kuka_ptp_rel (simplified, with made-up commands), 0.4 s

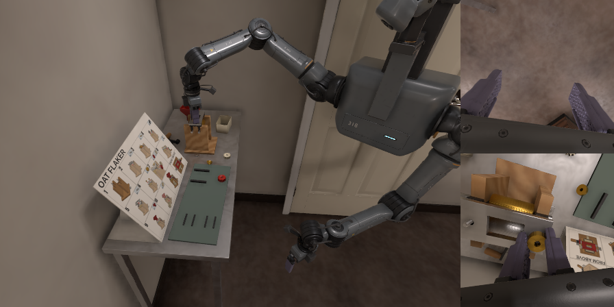R joints -19 125 -4 80 -70 37 118, 403 -649 1035, 0 0 -100, 44 90 0, 25. L joints 14 -9 -24 76 -24 -90 122, 461 -9 656, 2 -4 -100, -95 30 -3, 94. Torso joints 352. Base. Camera 1025 130 1623, -58 -52 -63, -67 74 0

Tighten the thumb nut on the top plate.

R: PTP_REL {A1 0.01, A2 -0.04, A3 0.17, A4 -0.07, A5 -0.25, A6 -0.11, A7 18.69}
R: GRIP(39.5)
L: PTP_REL {A1 -0.01, A2 -0.04, A3 0.05, A4 0.12, A5 -0.03, A6 -0.13, A7 -0.02}
SET_torso({t1 -0.8})
